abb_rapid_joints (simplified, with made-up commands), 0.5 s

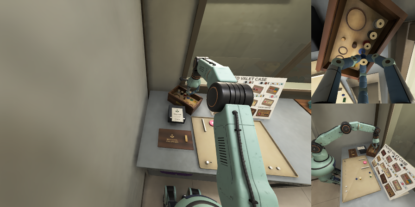R joints 0 52 46 0 70 42, 678 1 111, 8 0 -100, 75 -66 6, 14, tips 0 -14 146, 14 8 146, -13 7 146. Torso joints 268. Base. Camera 51 217 665, 66 6 -75, 9 -100 0
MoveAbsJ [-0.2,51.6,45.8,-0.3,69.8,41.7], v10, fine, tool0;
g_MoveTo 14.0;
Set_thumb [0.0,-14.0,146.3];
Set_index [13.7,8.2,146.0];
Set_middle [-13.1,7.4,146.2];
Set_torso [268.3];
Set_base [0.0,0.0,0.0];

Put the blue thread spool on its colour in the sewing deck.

MoveAbsJ [0.0,55.1,40.8,0.2,73.6,41.4], v40, fine, tool0;
g_MoveTo 0.0;
Set_thumb [0.0,-5.7,142.3];
Set_index [3.5,2.0,140.5];
Set_middle [-3.0,1.2,140.4];
Set_base [0.1,0.0,0.0];
